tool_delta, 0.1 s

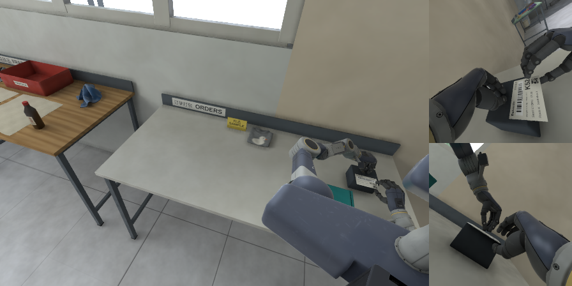R 827 839 658, 5 44 90, 2 -90 44, 28, tips 15 25 124, 21 68 126, 4 68 125, -13 69 121, -27 71 109. L 813 830 753, 34 94 -3, -94 34 -8, 3, tips 15 -38 125, 21 -56 126, 4 -56 125, -13 -56 122, -27 -59 109. Base. Camera 923, 2 66 75, 100 -4 0

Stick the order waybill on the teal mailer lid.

R500499501500500500501t500500500i500501500m500500500r500500500l500500500 L500503508499500500508t498508502i500500500m500500499r500500500l500500500 B500500500
